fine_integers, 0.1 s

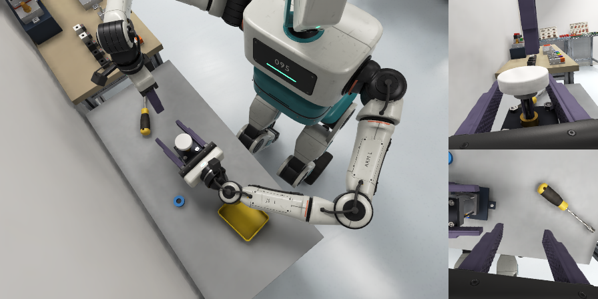R 425 -251 210, 0 0 -100, -21 -98 0, 66. L 461 -160 159, -7 -100 0, -100 7 0, 69. Base. Camera 593 265 961, -23 -31 -92, -66 75 -9
42511,-25144,21033,31228,-3300,19,6560,46068,-15987,15945,11576,-12394,11530,6909,0,0,0

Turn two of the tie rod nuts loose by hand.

42569,-25175,20974,31238,-3302,5,6560,45298,-16943,15931,11626,-12376,11592,6833,8,-3,0
